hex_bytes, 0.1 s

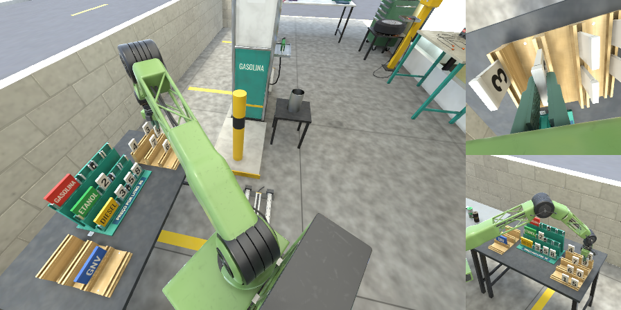R -513 823 965, -1 100 0, 98 1 -22, 12. Base. Camera 966, 0 75 66, 100 0 0

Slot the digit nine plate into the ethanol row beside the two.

7927E0713800800800EEB800800800
